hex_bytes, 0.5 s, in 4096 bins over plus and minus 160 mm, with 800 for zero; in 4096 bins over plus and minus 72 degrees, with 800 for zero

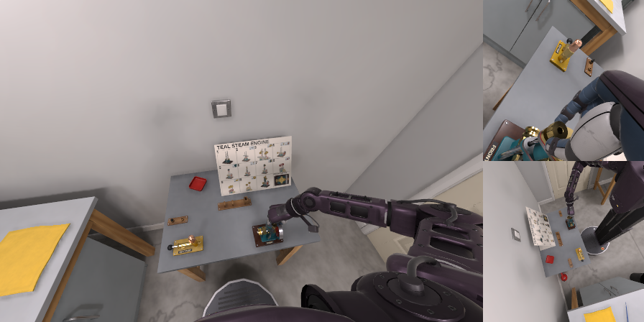R 128 635 231, 1 100 0, -100 1 -3, 5, tips 12 27 104, 14 53 105, 5 37 56, -8 33 51, -18 34 45. Base. Camera 830, 0 75 66, 100 0 0

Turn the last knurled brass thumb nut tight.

7FE8077FF802801CC3FFF7FD7DE80E7FF81A80F8008007F280180C7E47FE80C7F1800800800
